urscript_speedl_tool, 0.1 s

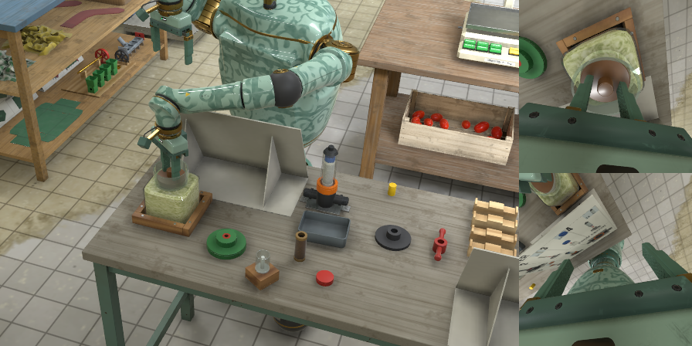R -215 836 1692, 0 100 0, -78 0 62, 110. L -206 1069 1463, -1 100 1, -60 -1 80, 39. Base. Camera 2009, 2 59 81, 100 -3 0

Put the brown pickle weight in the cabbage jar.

speedl(in_tool([0.000, 0.000, 0.000, 0.00, 0.00, 0.00]), a=5) # right
rq_move(0) # right
speedl(in_tool([0.000, 0.000, 0.000, 0.03, 0.00, 0.00]), a=5) # left
rq_move(148) # left
set_base([0.000, 0.000, 0.00])
